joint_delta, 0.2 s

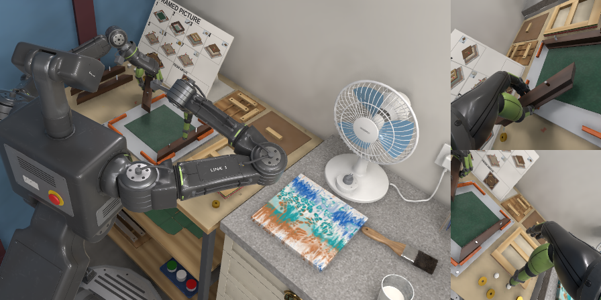R joints 92 47 -74 132 66 -98 81, 412 -137 201, 0 0 -100, 100 0 0, 96, tips 15 -12 123, 21 106 124, 4 106 125, -13 107 122, -28 104 102. L joints 62 36 -46 78 78 -77 -26, 581 181 99, -1 0 -100, -56 83 1, 21, tips 15 -30 124, 24 -66 125, 7 -66 125, -10 -43 56, -22 -42 51. Torso joints 379. Base. Camera -531 -720 1191, 64 32 -70, 52 -85 8

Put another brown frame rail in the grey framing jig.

R500500500500500500500500 L514450468536371528725485t502480493i499509497m499511496r500500500l501501501 B500500500
